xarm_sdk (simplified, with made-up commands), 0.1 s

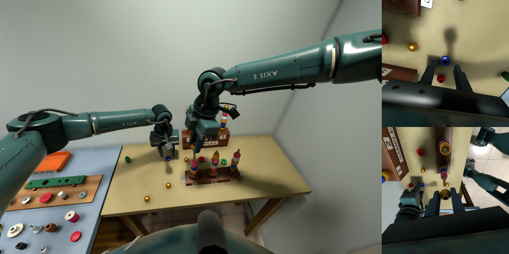R 423 29 982, -10 19 -98, -89 -45 0, 24. L 509 155 821, 0 0 -100, -21 98 0, 40. Base. Camera 113 9 1328, 75 8 -65, 11 -99 0
right.set_servo_cartesian([423.3, 29.1, 982.4, 180.0, 12.1, -63.0])
right.set_gripper_position(187)
left.set_servo_cartesian([509.5, 155.0, 821.3, 179.9, 0.0, -167.7])
left.set_gripper_position(311)
base.move(0.0, 0.0, 0.0)

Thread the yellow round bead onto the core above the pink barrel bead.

right.set_servo_cartesian([423.6, 28.9, 979.3, 180.0, 12.1, -63.1])
right.set_gripper_position(142)
left.set_servo_cartesian([509.5, 154.9, 819.9, 179.9, 0.0, -167.7])
base.move(0.1, 0.1, 0.0)
